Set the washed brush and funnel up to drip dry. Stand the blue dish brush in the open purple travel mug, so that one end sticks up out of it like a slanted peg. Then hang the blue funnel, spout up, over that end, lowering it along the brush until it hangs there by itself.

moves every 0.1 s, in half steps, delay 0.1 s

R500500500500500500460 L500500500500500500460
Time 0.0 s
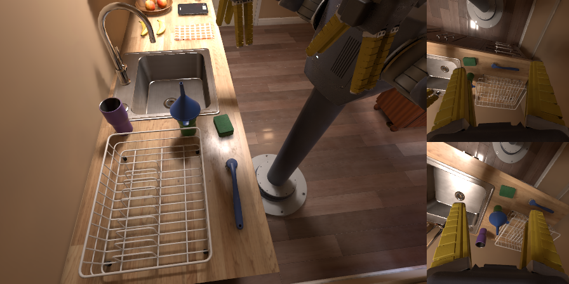C556 R516581404500600500539500408110e493547484 L567569343500600500540500408110e588536264

R496502498497506501460 L495506497500490500460
R491502495496518503460 L486516492500472500460
R482506490492534502460 L472530485500448500500
R475508487488548505460 L461544479500428500460
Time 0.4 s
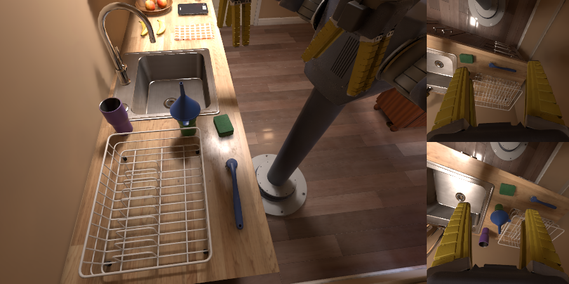C556 R514581403499600498531498405093e493548484 L564571342500600500553500415099e588537263

R470510484485558507464 L452552476500412500460
R469510481484564509500 L448556474500406500470
R468512483485566507500e490534497 L448556474499404502500
R467510482483566507500 L448556474499402502500
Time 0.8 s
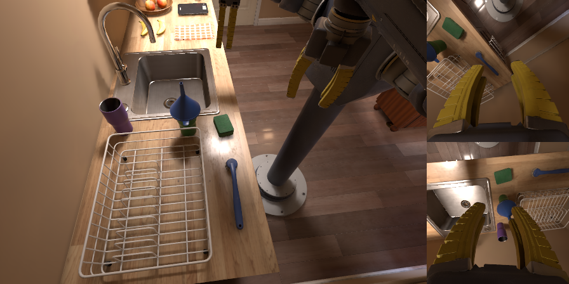C556 R508584400490599489487488402051e492553485 L554583337501600500594499465051e586546260

R467510482482566508500 L448556474499402502500
R468510483484564509500 L451556473499404502500e487558491
R468512483483564507500 L451556473500404500500
R467512482481564506500 L451556473500404500500
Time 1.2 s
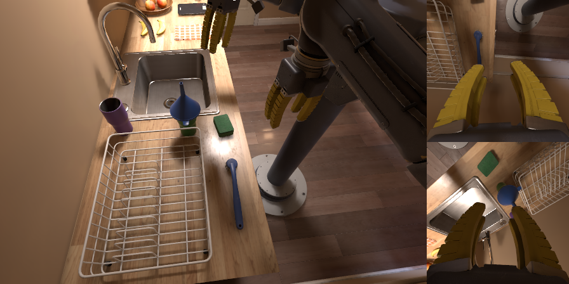C556 R501586396478596484443474422051e490558483 L543595331501600500593499537051e583557258

R467512482478566506500e493528485 L457556474499402497500
R467512482477564505500e495522488 L462556474500404496500
R467514482474562502500e497514496 L465556476504404493500
R468514483470562502500e499508502 L469556478505404491500
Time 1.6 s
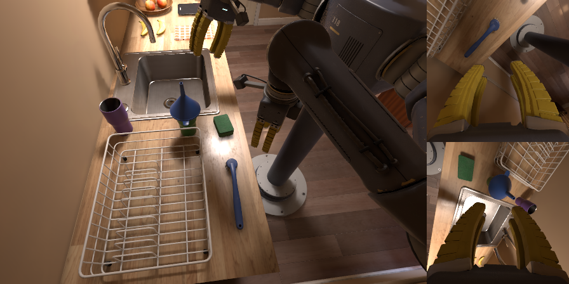C556 R492589391466592481413462468051e489564480 L533609325504600503536495593051e581574257

R467514482468560501500e499510506 L474556477507404488500
R467516482466558500500e499514506 L478556479508404486500
R467518482463558500500e499516506 L480556478508404486500
R468516483461558501500e499516506 L480556478508406486500
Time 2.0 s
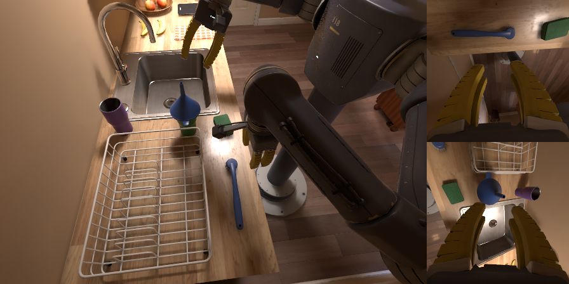C556 R486592388458588477409459513051e489565481 L528619320509599512473490596051e582586257

R468516483460556499500e501508507 L480556478509406484500
R468518483460556499500e502498505 L479556480509404484500
R468516483462556499500e502490501 L478556479508404486500
R468516483461556501500e502484496 L478556477508406486500
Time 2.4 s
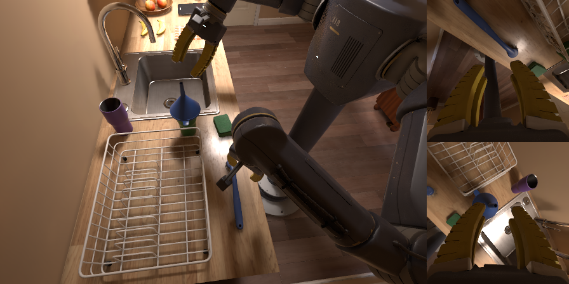C556 R479596384447580473425471560051e489567482 L523632316507597525416492553051e586603257

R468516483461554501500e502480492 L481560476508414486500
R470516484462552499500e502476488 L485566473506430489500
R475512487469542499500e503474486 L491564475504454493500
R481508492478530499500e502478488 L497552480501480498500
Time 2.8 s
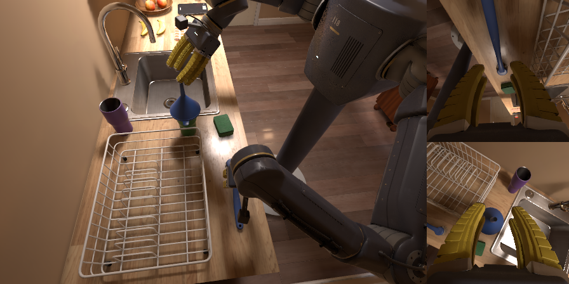C556 R472599380436573474455492589051e489563479 L520645310499595532400500497051e593620259

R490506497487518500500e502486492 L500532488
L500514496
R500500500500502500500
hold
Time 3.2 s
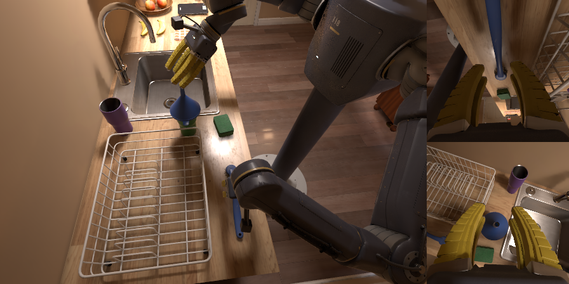C556 R470600379434571476466500594051e489560478 L520651308498595533400500493051e596625259

R500500500500500500494
R500512500e499500502 L500502491
R501528503e501498503 L499504477
R501544503e502494501 L499510456
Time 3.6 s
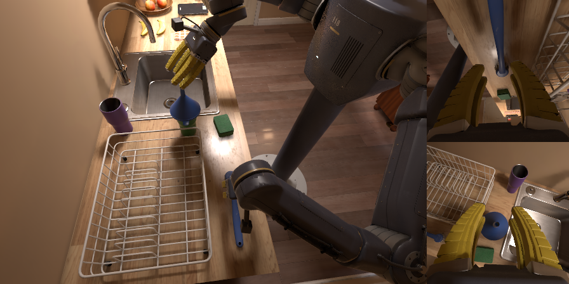C556 R470602380433571476466500594050e489559478 L520652306498595532400500493051e597625259

R501554503e500498500 L496516436500500500494
R501552503e498510499 L497530430
R501542503 L500546438
R502526501 L502554455
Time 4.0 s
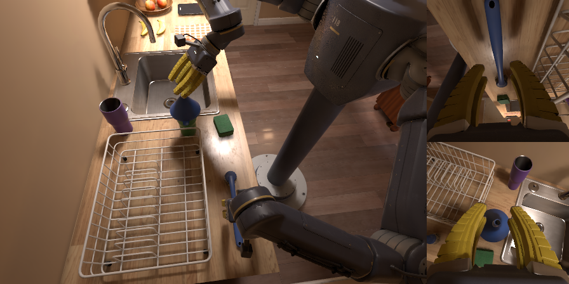C556 R470613380433571476466500594046e489560478 L519657293498594533400500493046e601623257

L502550471e518524505
R500502500 L501542485
L500534496
L498522499
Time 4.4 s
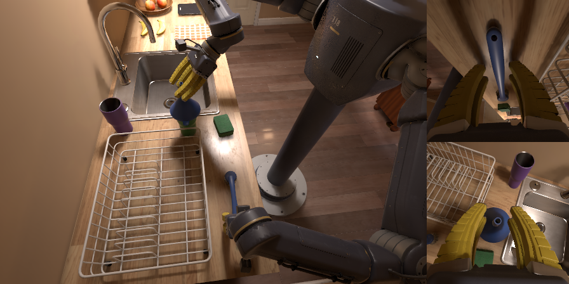C556 R471615380433571476466500594046e489562477 L519668288498594533400500493046e605628258

hold
hold
R500500500500500500461 L500500500500498500490
L500500500500498500490
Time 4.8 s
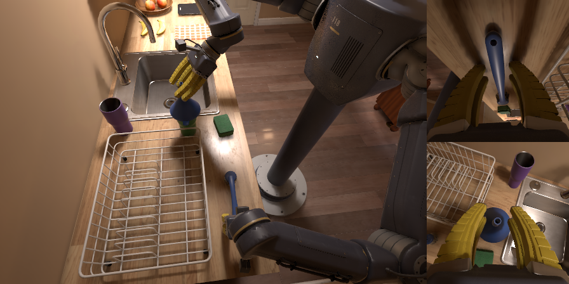C556 R471615380433571476466500594046e489562477 L519669288498595532400500493046e605629258

L500500500500500500468
hold
hold
hold
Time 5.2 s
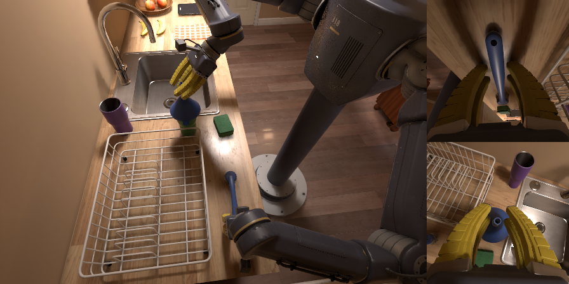C556 R471615380433571476466500594023e489562477 L519669288498595532400500492037e605629258

hold
hold
hold
hold
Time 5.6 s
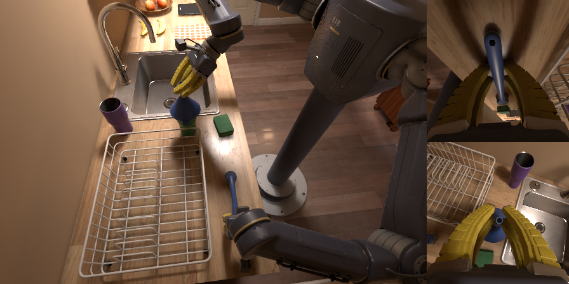C556 R471615380433571476466500594014e489562478 L519669288498595532400500492023e605629258

hold
hold
R500484500 L500488512499502502500
R500464500 L500470525497506505490
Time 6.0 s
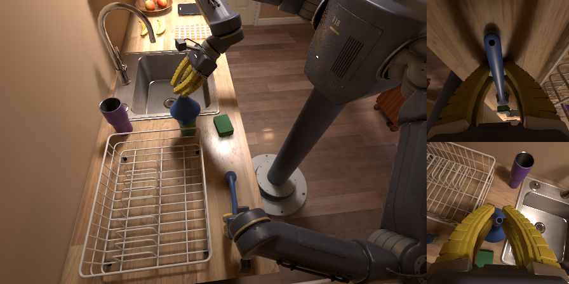C556 R471614380433571476466500594014e489561478 L519668289497595532400500493022e605629258

R497436501 L499446543496510511500
R492416502 L496428553494512515500
R481404506504500502500 L485416553492516519500
R467404510505500503500 L472412546492522523500
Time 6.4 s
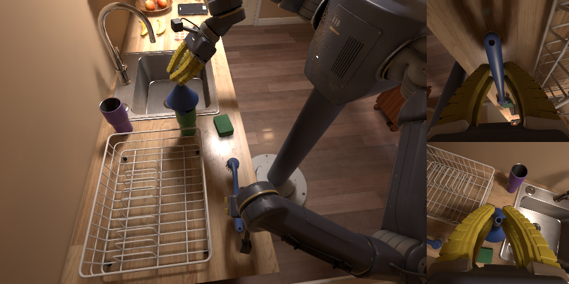C556 R469600381433571476466500594014e490554479 L519656297491596528400490500022e603626257

R455412512507500504500 L457412533489528528500
R451422514506500506500 L445412522486532534500
R459440512506500506500 L437412516484532537500
R471460507504502505500 L436412513484532537500e461470508
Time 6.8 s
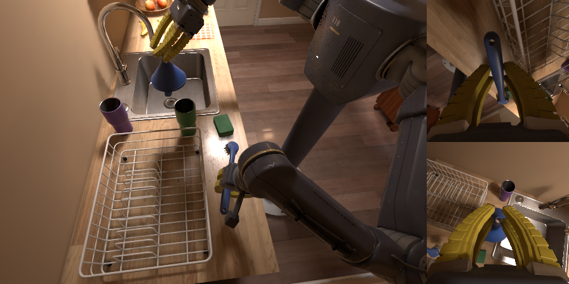C556 R460582383432570479466494594014e494544481 L508637304475594522408470523022e595618257

R486480504 L438412514484532537500
L437412516484530537500
L435414519484532537500
L433420523484532537500
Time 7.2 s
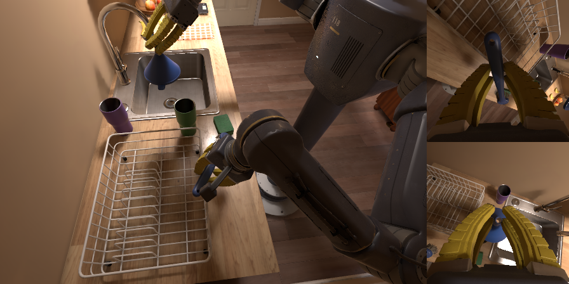C556 R457578384430569481467492594014e495541482 L493615308453586519431450552022e584609259

L429424530484532537500
L425428537483534539500
L423436545483534539500
L421444548485534540500
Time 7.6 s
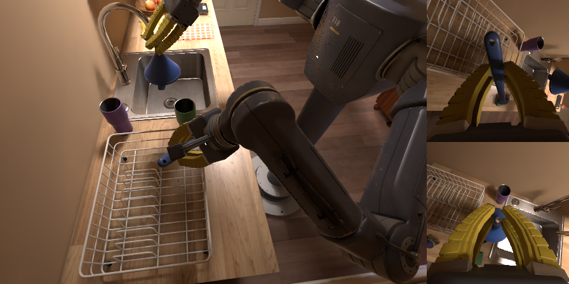C556 R457578384430569481467492594014e495541481 L479601314438575523458443571022e577605263

L420452554485532540500
L419460561485532540500e449520547
L419468565484532537500e448522554
L420474568485530535500
